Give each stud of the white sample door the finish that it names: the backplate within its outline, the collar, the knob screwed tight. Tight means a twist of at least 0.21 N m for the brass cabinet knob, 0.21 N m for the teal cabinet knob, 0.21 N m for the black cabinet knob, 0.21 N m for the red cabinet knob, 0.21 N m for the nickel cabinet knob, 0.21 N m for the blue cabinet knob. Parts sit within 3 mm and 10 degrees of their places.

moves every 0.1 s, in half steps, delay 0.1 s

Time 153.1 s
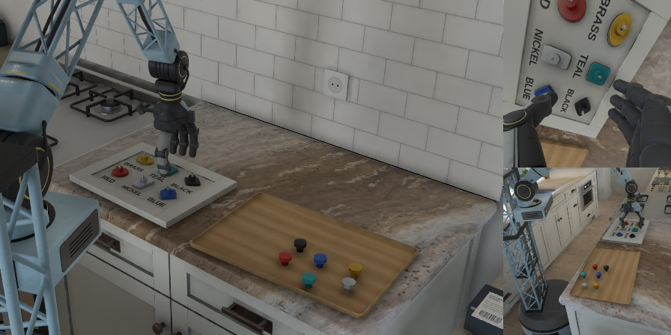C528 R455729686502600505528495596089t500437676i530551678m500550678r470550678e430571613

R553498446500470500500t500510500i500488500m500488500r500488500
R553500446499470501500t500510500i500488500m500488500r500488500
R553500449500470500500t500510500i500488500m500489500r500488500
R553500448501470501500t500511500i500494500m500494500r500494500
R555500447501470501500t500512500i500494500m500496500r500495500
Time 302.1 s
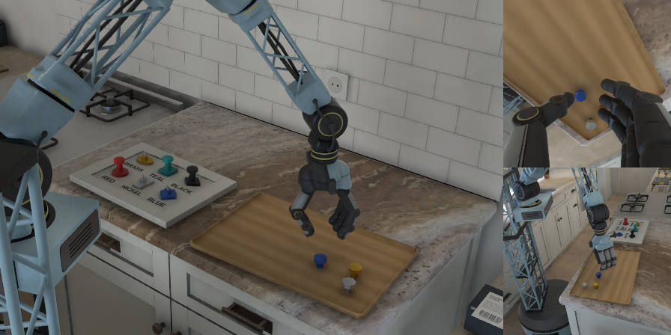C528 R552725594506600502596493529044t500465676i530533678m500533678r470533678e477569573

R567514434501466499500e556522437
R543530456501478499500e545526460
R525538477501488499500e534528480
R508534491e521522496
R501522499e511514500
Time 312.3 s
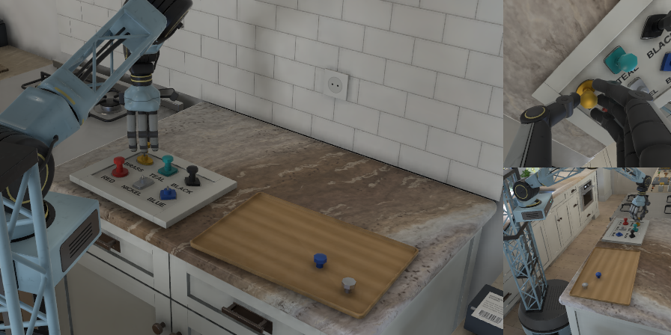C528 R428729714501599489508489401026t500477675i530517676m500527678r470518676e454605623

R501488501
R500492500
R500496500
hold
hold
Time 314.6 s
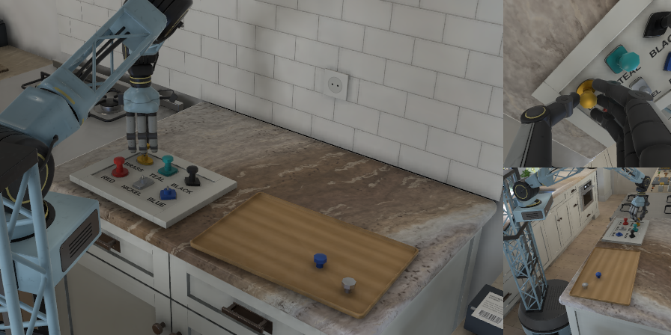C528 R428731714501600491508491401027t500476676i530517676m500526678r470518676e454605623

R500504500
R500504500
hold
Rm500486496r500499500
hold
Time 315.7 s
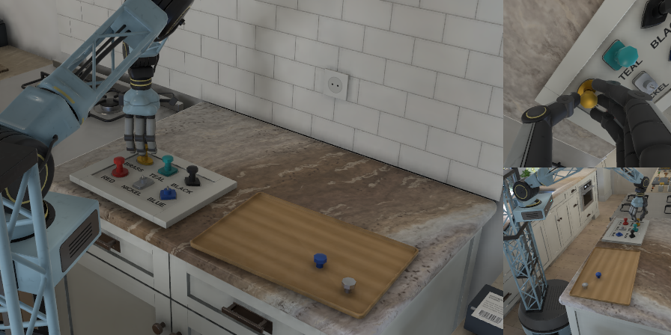C528 R428731713500600496485496401026t500477676i530516676m500527678r470517676e455602621

R504500499508586497500
R503500500506594497500
R504500499503598500500
R504500499501600499500
R504500499501600499500
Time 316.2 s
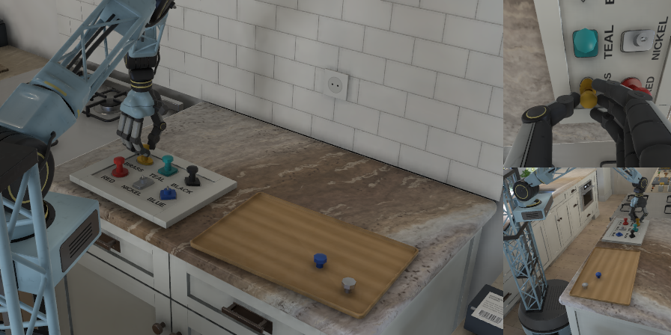C528 R428731713500600500418500443026t500476676i530516676m500526678r470517676e447595621

R504500499500600500500
R504500499500600500500
R504500499499600499500
R503500497500602497500
R503500497500604497500
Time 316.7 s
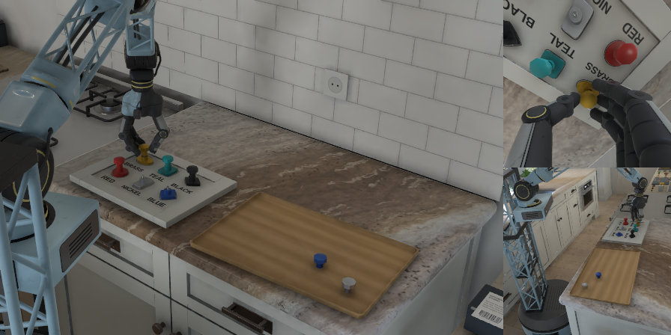C528 R429732713499600500404499528026t500476676i530516676m500526678r470517676e437590623

R501500496500604497500
R501500496499604499500
R500500497500604500500t500508497m500488497
R500500497500604500500
R500500497500604497500
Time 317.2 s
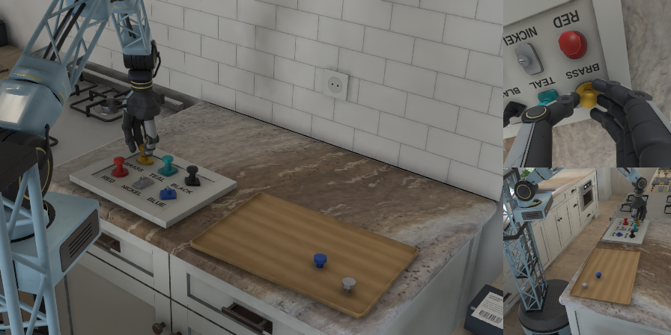C528 R428732712499600501464499593026t500476676i530516676m500526678r470517676e425586625

R500500497499604499500
R497500497499606499500
R499500499499608499500t500509497i500499500m500486497r500499501
R499500499499606499500
R499500499500604500500
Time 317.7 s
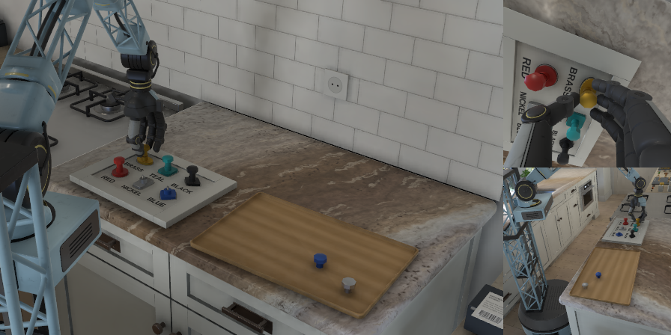C528 R428732712500600500555500584026t500476676i530516676m500526678r470517677e411586628

R497500500500604500500
R497500500499604499500
R497500500499604499500
R499500501500604500500
R499500501501604499500
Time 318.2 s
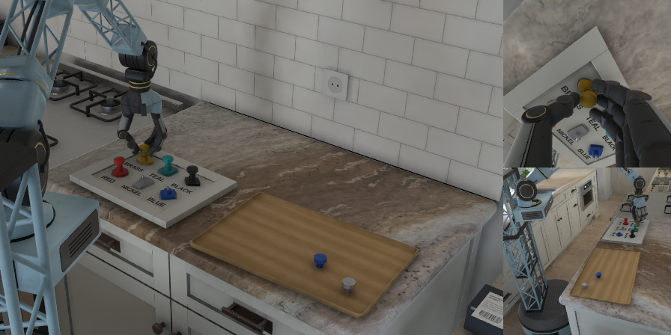C528 R427732712500600500600500506026t500476677i530515676m500526678r470516677e398588630

R499500501501602499500
R500500503500602500500
R500500503500600500500
R501500504500600500500
R501500504501600499500
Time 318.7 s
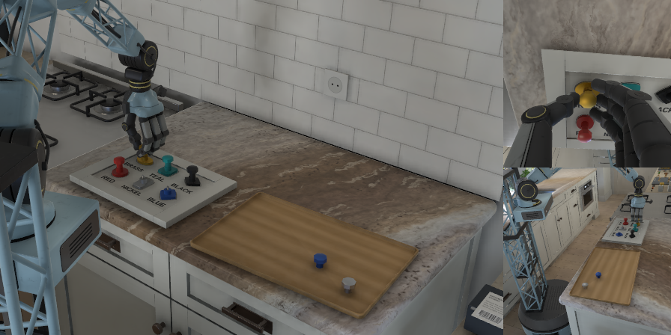C528 R427732713500600500567500426026t500476676i530515676m500526679r470516677e387592632

R501500504501598499500
R503500503501598499500
R503500503500598500500
R503500503500596500500
R503500503501590499500
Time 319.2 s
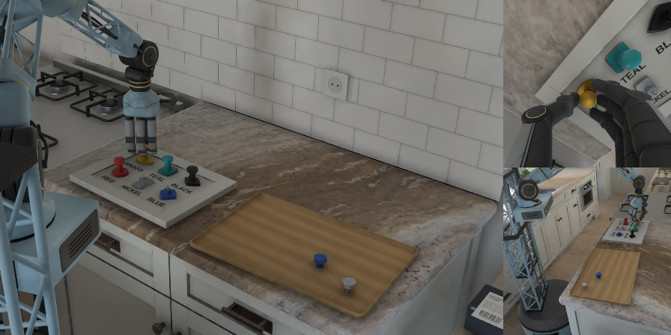C528 R428732713500600499486499401026t500476676i530515676m500526679r470516677e377598634

R504500501501570499500
R504500501501546499500
R504500501501522499500
R501500501501508499500m500488496r500500499
hold
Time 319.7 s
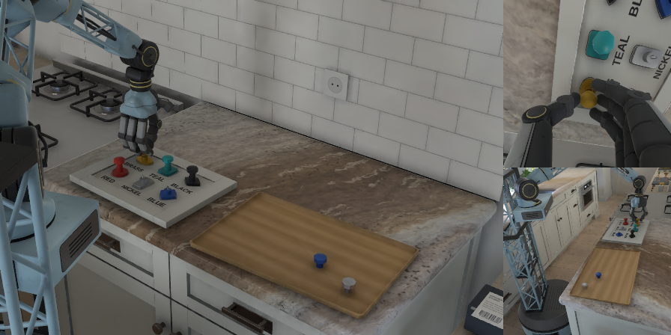C528 R428732713500600500450500413026t500476676i530515676m500526679r470516677e373601634

Rm500486496
Rt500507497m500488497
R501498499500496500500t500503499m500495499
R501496499500490500500t500499500m500500501
R501496499500478500500i500501500m500501500r500501500
R500498497500464500500t500499500i500502500
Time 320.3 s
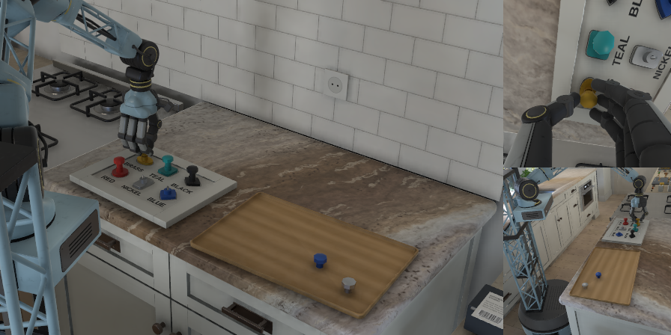C528 R428732713500600500454500411029t500476676i530515676m500528679r470516676e374600634

R500500497500440500500t500499500m500501499r500502500
R499500499500418500500t500498500i500503500m500502500r500503501
R499500499499404501500t500493500i500508501m500506500r500508501
R499500499499402501500t500492499i500510501m500505500r500510501
R501498499500402503500t500494499i500509501m500502499r500509501
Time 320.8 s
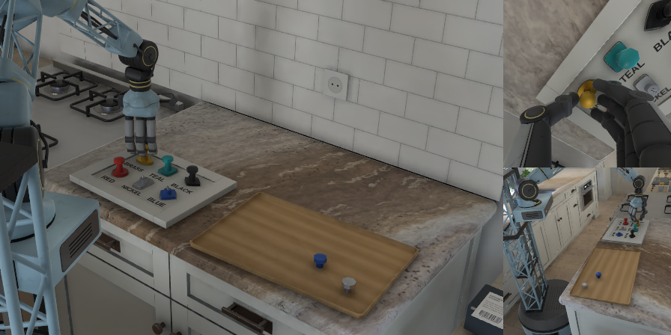C528 R428732713500600500516500401036t500471677i530521677m500531679r470521677e381595633

R500500497501402501500t500498499i500506501
R499498499500400500500t500501500m500498500
R499500499500400500500m500497500
R500500500499398501500i500501500
R501500499499398501500
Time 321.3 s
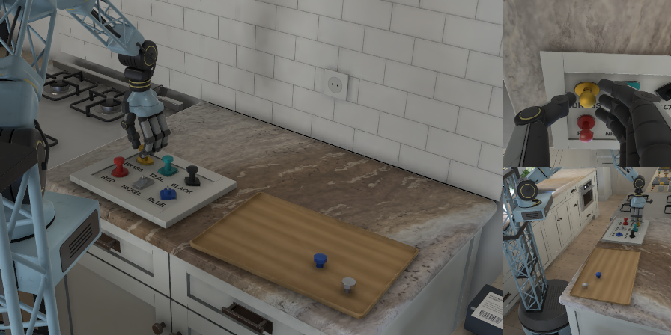C528 R427732713500600500587500450039t500468676i530528678m500531678r470528678e393590631

R501498499499398501500
R500500497499398501500
R501500499500396503500
R501500499500396503500
R501498499500394500500
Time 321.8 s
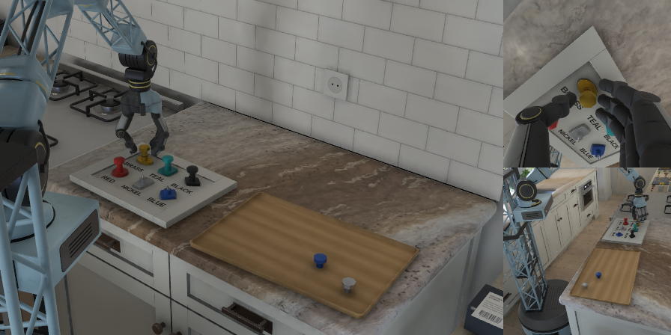C528 R428732712500600500592500539037t500469676i530529678m500530678r470528678e405587629

R500500497500392500500
R501500499499392501500
R503500500499394501500
R503500500499394501500
R500500500499392501500
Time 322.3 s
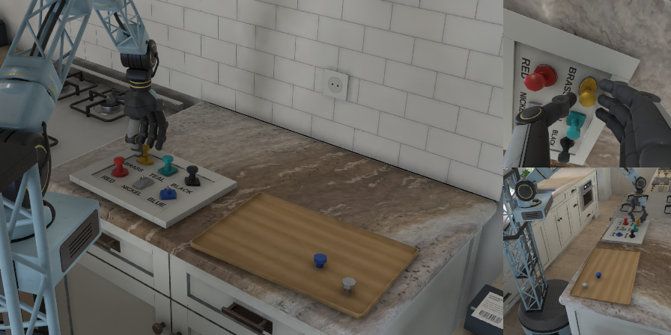C528 R428731712500600500522500598037t500469676i530529678m500530678r470528678e418586627

R501500499499392501500
R503500500500392503500
R501500501500394503500
R501500501501396501500
R499500501500398500500
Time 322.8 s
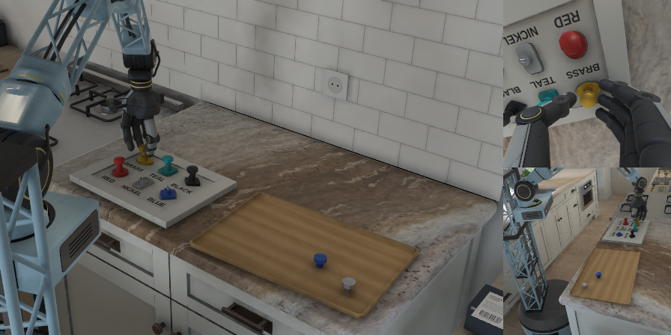C528 R428731712500600500432500574037t500469676i530529678m500530678r470528678e431588624

R500500500500398500500
R499500501500398500500
R501500501499398501500
R500500500499398501500
R500500500500400500500
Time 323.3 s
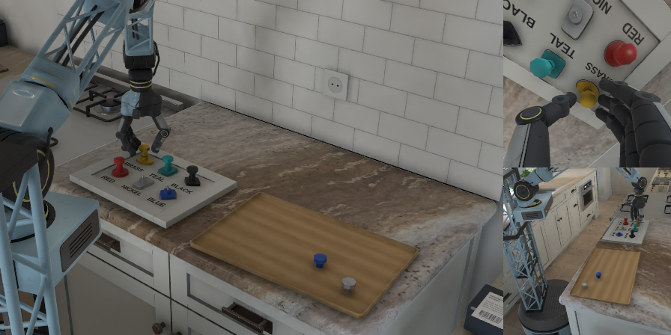C528 R428731713500600500400500491037t500469676i530529678m500530678r470528678e442592622

R499500501501402501500
R499500501501402501500
R500500500500402500500
R499500499500402500500
R497500500499402501500
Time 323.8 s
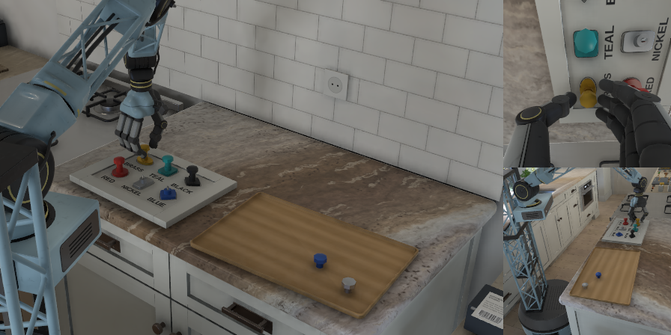C528 R428731713500600500443500418037t500469676i530529678m500530678r470528678e452597620

R499500501499404501500
R500500500500410500500
R500500500501428501500
R499498499500452500500
R500500500500474500500
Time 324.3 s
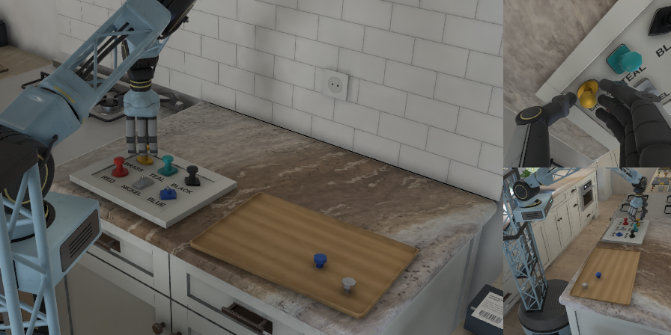C528 R428731713500600500515500401037t500469676i530529678m500530678r470528678e458602619

hold
hold
Rt500501500
R500502500500502500500t500505500i500496500m500496500r500497500
Rt500508500i500493500m500492500r500493500
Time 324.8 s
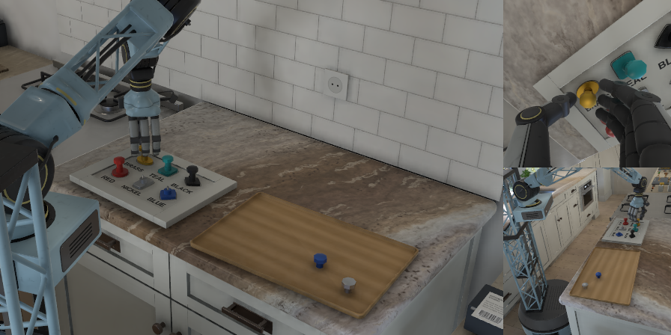C528 R428731713500600500522500402037t500469676i530529678m500530678r470528678e459602619

R500500500500502500500t500510500i500490500m500490500r500490500
R500500500500502500500t500505500i500495500m500501500r500496500
R500500500500504500500t500500499i500495500m500501499r500496500
R500500500500512500500t500504499i500500499m500496499r500501500
R500500500500522500500t500507497i500498499m500492498r500498499
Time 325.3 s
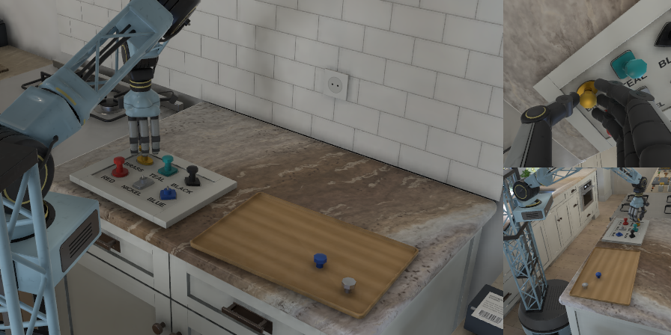C528 R428731713500600500519500402029t500475676i530520678m500528678r470520678e458602619

R500500500500542500500t500511497i500497499m500491499r500497499
R500500500500564500500t500512496m500491498r500496499
R501500499500582500500
R501500499500592500500e473480505
R501500499500598500500m500490498
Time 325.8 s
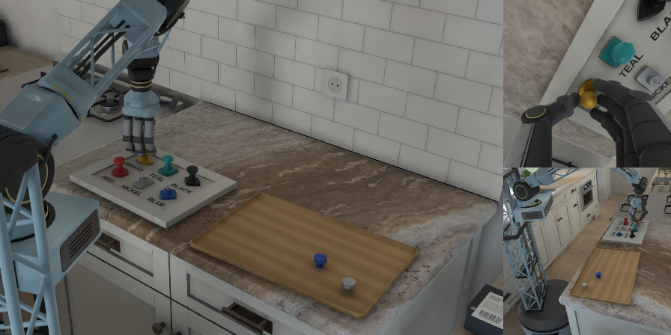C528 R428732713500600500469500405026t500477676i530517677m500527679r470517677e453598620

R501500499500600500500
R501500499500600497500
R500500497500598497500
R500500497500598500500
R500500497500600500500
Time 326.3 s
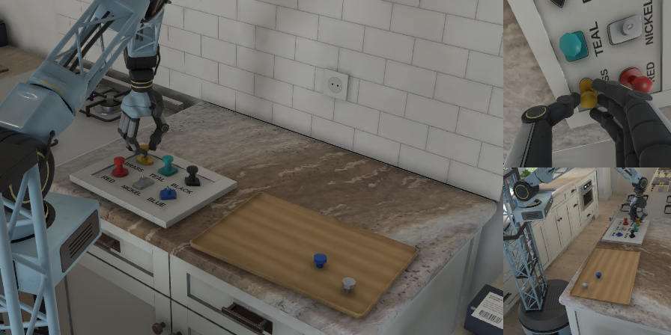C528 R429732713500600500407500464026t500477676i530517677m500527679r470516677e443593622

R499500499501600499500
R499500499500602497500
R499500499499604499500
R499500499499604499500
R499500499501604499500
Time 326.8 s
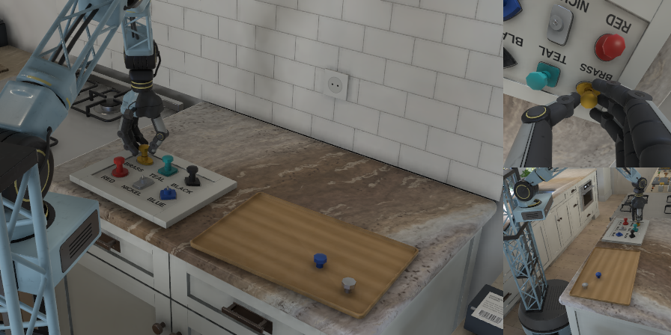C528 R429732712499600500414500551026t500477676i530517677m500527679r470516677e432588624

R499500499501604499500
R500500500499604499500
R499500501499604499500
R499500501499604499500
R500500500500606497500
